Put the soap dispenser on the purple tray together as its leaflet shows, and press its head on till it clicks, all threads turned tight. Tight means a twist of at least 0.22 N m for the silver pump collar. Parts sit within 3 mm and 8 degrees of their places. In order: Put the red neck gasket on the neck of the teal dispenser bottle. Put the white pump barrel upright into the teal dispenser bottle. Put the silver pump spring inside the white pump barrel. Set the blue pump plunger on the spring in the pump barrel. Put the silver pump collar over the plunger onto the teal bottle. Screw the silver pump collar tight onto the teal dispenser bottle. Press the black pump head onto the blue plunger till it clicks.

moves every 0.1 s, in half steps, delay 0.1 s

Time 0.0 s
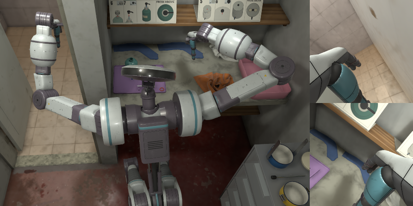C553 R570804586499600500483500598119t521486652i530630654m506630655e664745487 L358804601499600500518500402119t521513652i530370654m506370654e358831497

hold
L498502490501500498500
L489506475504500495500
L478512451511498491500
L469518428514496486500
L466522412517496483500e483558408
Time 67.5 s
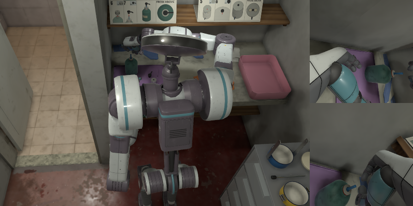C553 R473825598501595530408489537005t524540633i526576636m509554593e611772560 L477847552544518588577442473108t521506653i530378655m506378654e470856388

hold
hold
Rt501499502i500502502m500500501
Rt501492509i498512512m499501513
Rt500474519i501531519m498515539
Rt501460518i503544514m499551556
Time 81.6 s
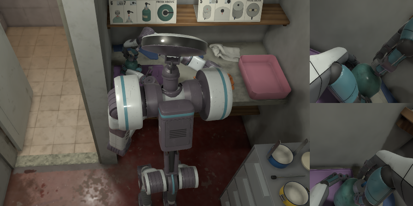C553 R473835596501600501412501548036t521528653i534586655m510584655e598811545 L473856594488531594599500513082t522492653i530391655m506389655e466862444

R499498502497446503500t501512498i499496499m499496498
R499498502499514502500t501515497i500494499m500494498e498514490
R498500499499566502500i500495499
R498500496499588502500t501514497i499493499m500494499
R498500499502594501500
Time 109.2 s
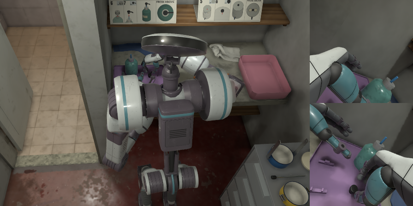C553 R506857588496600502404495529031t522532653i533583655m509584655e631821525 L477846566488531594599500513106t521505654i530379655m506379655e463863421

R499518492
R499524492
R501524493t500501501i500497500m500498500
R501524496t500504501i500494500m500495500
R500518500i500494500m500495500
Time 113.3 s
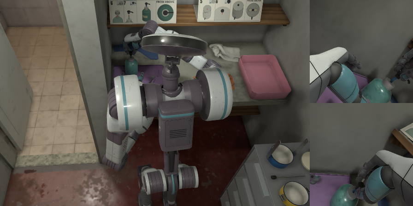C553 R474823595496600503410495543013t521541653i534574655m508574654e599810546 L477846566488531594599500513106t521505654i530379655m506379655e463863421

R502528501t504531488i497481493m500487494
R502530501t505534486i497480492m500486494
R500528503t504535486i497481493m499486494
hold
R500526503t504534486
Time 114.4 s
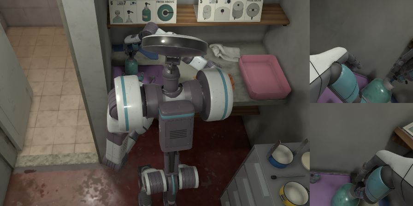C553 R473825595495600503410494543012t521542653i535574655m510574653e599811545 L477846565488530594599500513106t521505654i530379655m506379655e463863421

R500538503
R500538503
hold
hold
R500526503
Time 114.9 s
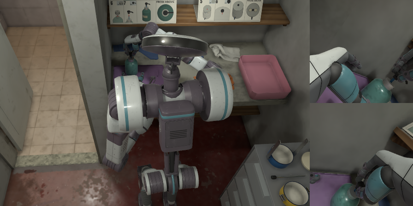C553 R474825595495600504410494543012t521542653i534574655m510574653e599811544 L477846565488530594599500513106t521505654i530379655m506379655e463863421

R500516503
R500508503
R499500502
R500498500
R500498500
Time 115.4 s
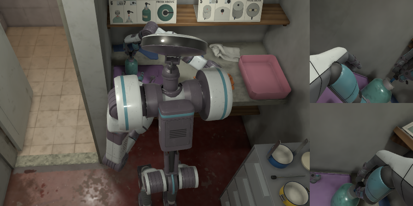C553 R474825596496600502410495543012t521542653i534574655m510574654e599811545 L477846566488531594599500513106t521505654i530379655m506379655e463863421

Rt505540482i496477491m498482491
Rt504535485i496480492m498485492
R500498500t505539482i495478491m498482491
Rt506543479i494476490m498480490
Rt507545478i494475489m499479489
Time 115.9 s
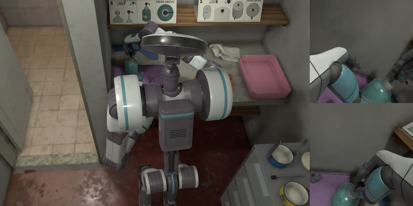C553 R474824596496600503410495543011t521542653i535574655m508574654e599811545 L477846566488530594599500513106t521505654i530379655m506379655e463863421

Rt505535485i495481492m500484492
R500500500t501512496i498493498m501496498
R500502500t499499500i501500500m500501500
Rm500502500
Rt500499500i499500500
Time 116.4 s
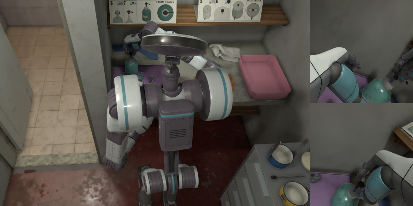C553 R474824596496600503410495543014t521540653i536576656m508574654e599811545 L477846566488530594599500513106t521505654i530379655m506379655e463863421

R500500500i499501499m500502500
R500496500t500498499i499503499m500504500
R500488500t500494499i499507499m501508500
R501476498t500497500i499504500m501504501
R508460494t500496501i499504500m501505501
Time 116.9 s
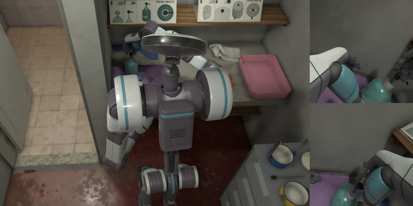C553 R474822596496600503410495543024t521536652i535581654m508581654e599810545 L477846566488531594599500513106t521505654i530379655m506379655e463863421

R516450487t500495501i500504500m501506501
R532446477t500492500i500507500m500509500
R548448467t500492500i500507500m500508500
R554456467m500504500
R547464469
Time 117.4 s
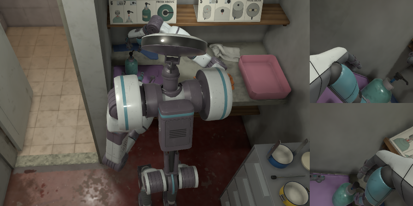C553 R482809590496600503410495543042t521527653i534589655m509591655e604806547 L477846566488530594599500513106t521505654i530379655m506379655e463863421

R532474477m500499500
R519484487
R508494494
R501498498498500499500
hold
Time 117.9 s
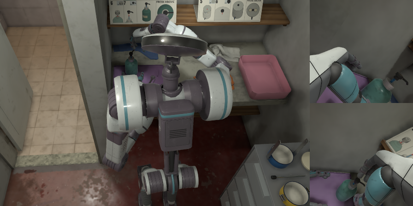C553 R488804585496600503410495543044t521525653i534590655m509590655e611805546 L477846566488531594599500513106t521505654i530379655m506379655e463863421

hold
R500500500
hold
hold
hold
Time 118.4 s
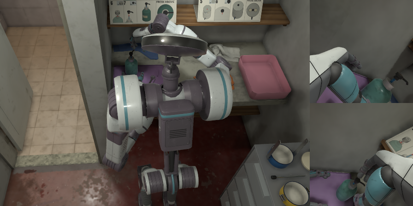C553 R488803585496600502410496543044t521525653i534590655m509590655e610804547 L477846566488531594599500513106t521505654i530379655m506379655e463863421

hold
hold
hold
hold
hold
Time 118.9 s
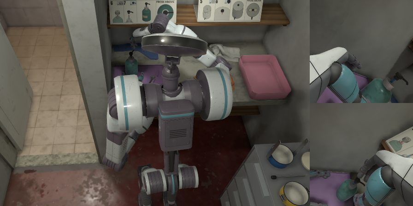C553 R488803585496600502410496543044t521525653i534590655m509590655e610804547 L477846566488531594599500513106t521505654i530379655m506379655e463863421

done
